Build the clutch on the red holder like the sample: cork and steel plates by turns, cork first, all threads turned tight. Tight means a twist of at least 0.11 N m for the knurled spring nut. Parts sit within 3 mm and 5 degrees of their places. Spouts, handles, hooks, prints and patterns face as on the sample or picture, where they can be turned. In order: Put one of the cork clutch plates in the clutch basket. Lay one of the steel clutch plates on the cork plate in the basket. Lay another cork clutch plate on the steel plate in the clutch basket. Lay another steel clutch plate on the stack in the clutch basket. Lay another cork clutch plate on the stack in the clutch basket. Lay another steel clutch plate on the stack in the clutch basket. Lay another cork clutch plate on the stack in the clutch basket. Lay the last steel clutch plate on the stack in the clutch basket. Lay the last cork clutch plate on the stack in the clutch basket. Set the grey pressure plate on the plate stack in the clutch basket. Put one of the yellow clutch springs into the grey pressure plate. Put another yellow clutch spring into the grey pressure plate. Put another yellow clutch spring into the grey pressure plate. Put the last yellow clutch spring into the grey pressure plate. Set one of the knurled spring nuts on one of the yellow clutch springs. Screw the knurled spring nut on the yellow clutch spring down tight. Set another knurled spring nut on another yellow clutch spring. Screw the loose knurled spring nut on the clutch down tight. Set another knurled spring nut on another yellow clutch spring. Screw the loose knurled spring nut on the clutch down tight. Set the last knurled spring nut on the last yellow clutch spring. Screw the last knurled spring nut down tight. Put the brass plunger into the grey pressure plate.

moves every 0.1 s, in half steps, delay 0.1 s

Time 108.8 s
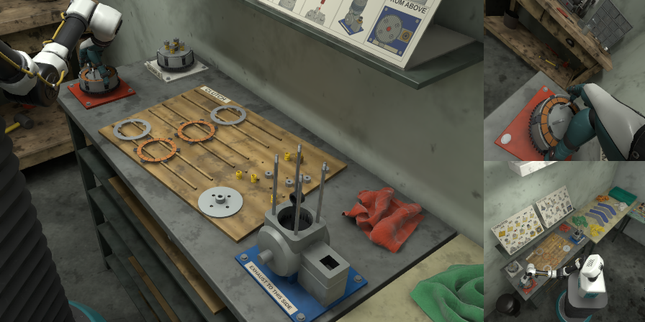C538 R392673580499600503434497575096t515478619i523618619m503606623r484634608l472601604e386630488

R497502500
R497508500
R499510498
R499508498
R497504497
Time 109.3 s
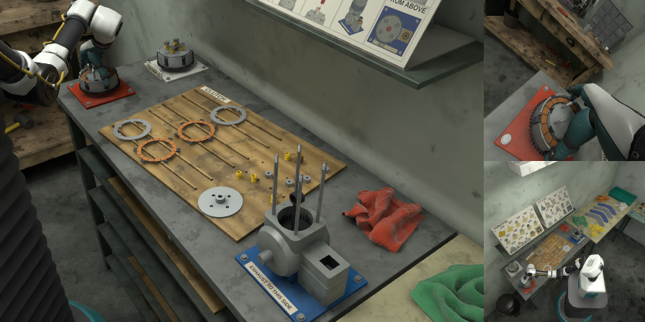C538 R392675580499600503434497575096t515478619i523618619m503606623r484634608l472601604e386630488

hold
hold
hold
Rt500504502i500502499m500496501
Rt501500500i500501500m500500501
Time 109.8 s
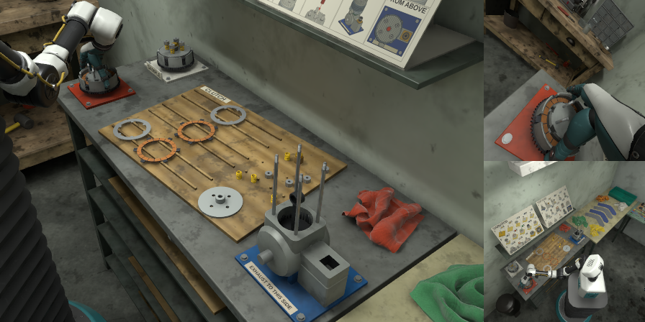C538 R392676580499600503434497575096t515478619i523618619m503606623r484634608l472601604e386631488

Rt500498499i500502499m500502499r500502498l500502499
Rt500496497i500503497m500504497r500504496l500505497
Rt498496497r500502497
Rt500499498i500504497r500499501l500505496
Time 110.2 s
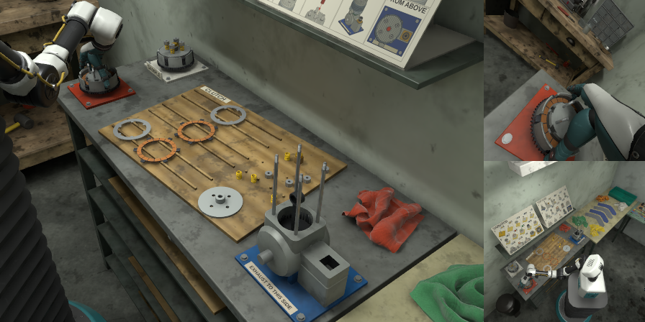C538 R392676580499600503434497575096t516475617i523620617m503609622r484637605l472604602e386631488

Rt501502500i499501498m500503499r502489507l500505496
Rt501503501i498499499m501503499r503485509l500505496
Rt500503502m501503500r503486508
Rr501490505l500502499
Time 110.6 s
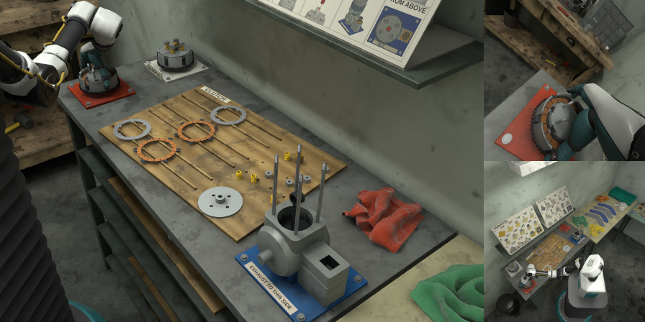C538 R392676580499600503434497575096t516476617i522617619m504613620r486625613l472610598e386631488

Rt500502501i500502498m500501500r501494503
Ri500503498r500496501l500501499
R499492498t500501500
R497482500
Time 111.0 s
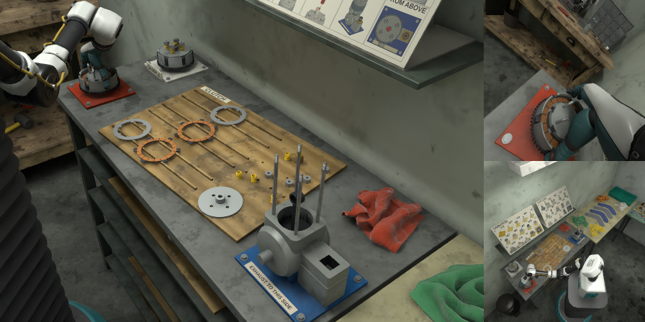C538 R392676580499600503434497575096t516478618i521614620m504615620r487617616l472612597e386631488

R497464500
R497448500l500500501
R499438498
R497440497
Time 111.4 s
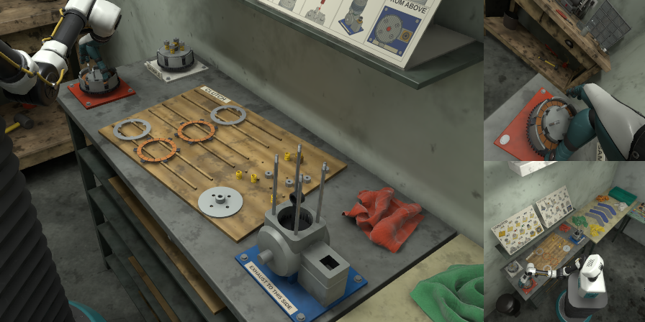C538 R392667580499600503434497575096t515479618i521614621m504615620r487616616l471613596e386630489

R497450497m500501500
R497464500
R497478500l500501499
hold
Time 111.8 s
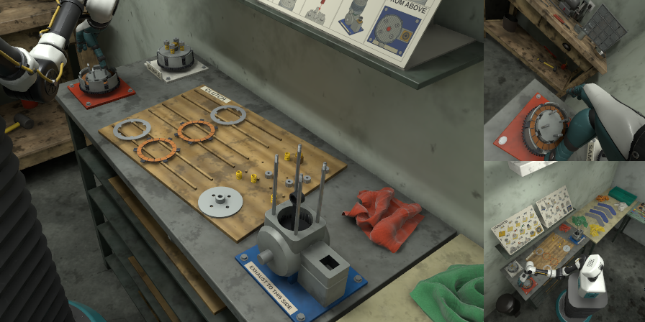C538 R392659580499600503434497575096t515479618i521614621m504615620r487616616l472612597e385629490

hold
hold
R510496481500508500500t500502501i500501499m500498501r500498502l500498501
R522496461499518498500
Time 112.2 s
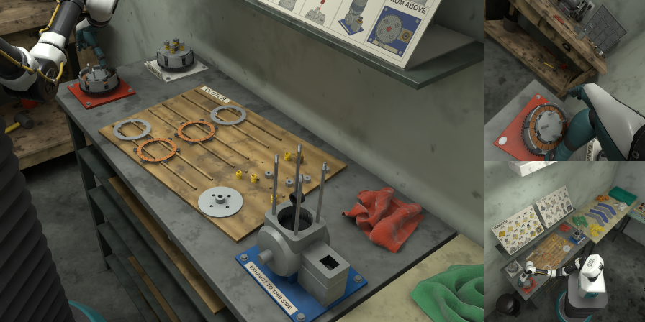C538 R392659580499600503434497575096t515479618i521614621m504615620r487616616l471613596e385629490

R534498441497528500500
R539498431497534500500
R543498426496536498500l500500501
R543498426496536498500
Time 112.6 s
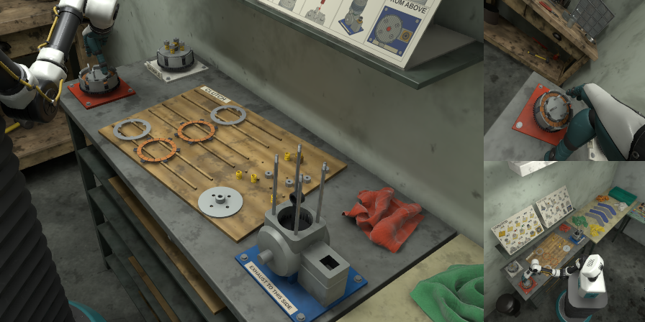C538 R399659568499600501452498588096t516481619i521611622m504613621r487614618l471611597e387636480

R543498426497536500500
R544500425500538500500
R544500425500538500500
R544504428499536498500
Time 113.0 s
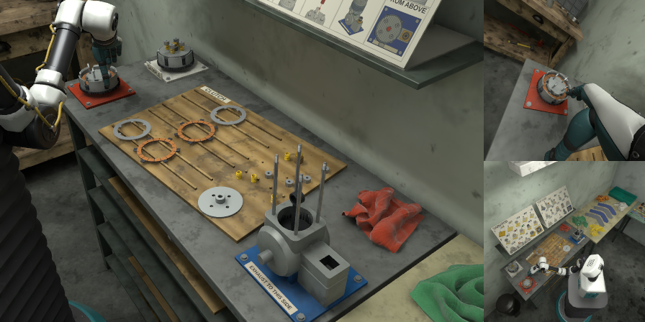C538 R410659551500600501480499598096t515481619i521611622m504613621r487614618l472611598e391644461

R544520428499536498500
R544534428500536500500
R541544427503536500500
R540544429504536499500
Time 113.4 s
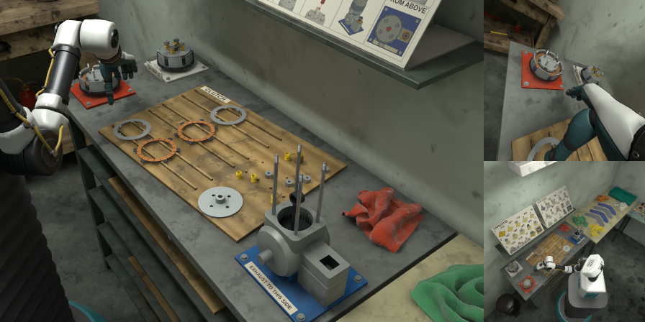C538 R420665536500600502506498600096t515481619i521611622m504613621r487614618l472611598e397647441

R536540437506530498500
R529532450506524498500
R519522466504518499500
R511514478503512500500
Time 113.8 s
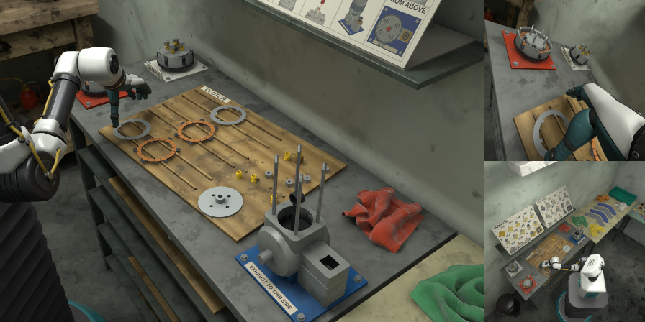C538 R426672525501600505523495597096t515481619i521611622m504613621r487614618l472611598e400646427

R505506491
hold
R498498501499500498500
hold
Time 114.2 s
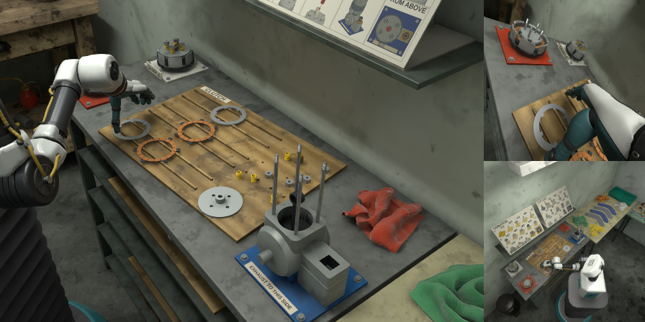C538 R427674523501600506527494596096t515481619i521611622m504613621r487614618l472611598e401646422

hold
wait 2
R500498503
R500500503
hold
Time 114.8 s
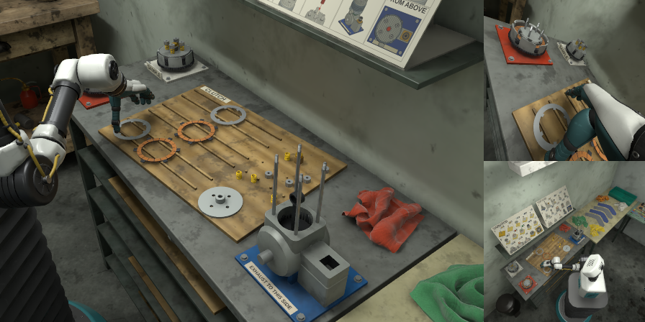C538 R427674523502600506527494596096t515481619i521611622m504613621r487614618l472611598e401646423

hold
hold
R496514501
R496532501
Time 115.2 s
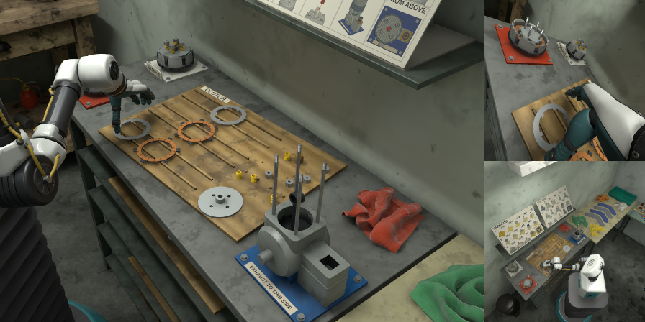C538 R427675524502600506527494596096t515481619i521611622m504613621r487614618l472611598e400646423

R497538503
R499532506
R499524506
R499514506
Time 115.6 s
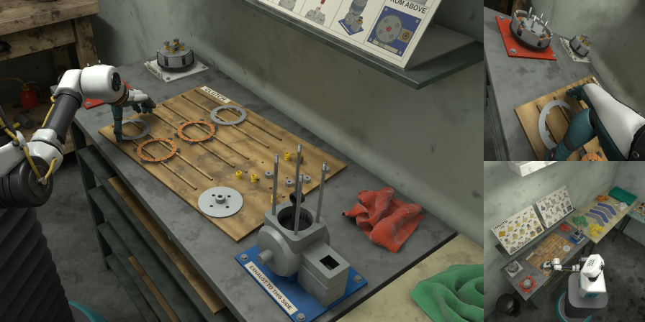C538 R427682524502600506527494596096t515481619i521611622m504613621r487614618l472611598e398646423

R500506503
hold
hold
Ri502503499m500492502r498506498
hold
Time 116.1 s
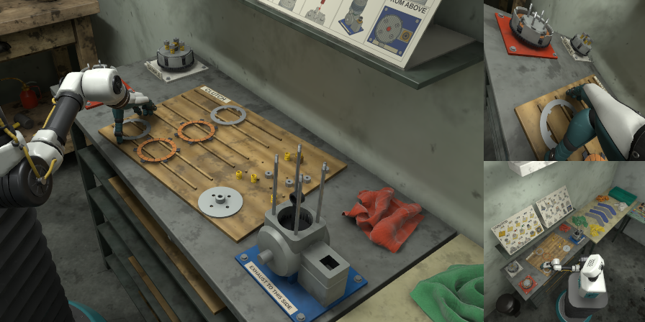C538 R427683524502600506527494596096t516481619i521611622m504613621r487614618l472611598e398646423

Ri502503498m500492501r499506498
Ri501503498m500492501r500504498
Ri500503498m500492501r500504498
Ri500503498m500492500r500504498
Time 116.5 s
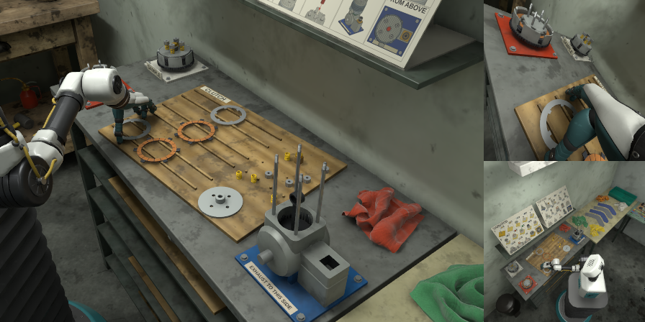C538 R427683524502600506527494596096t516481619i523612622m504602623r486622615l472611598e398646423

Rm500493500
Rm500493501
hold
Rm500495501
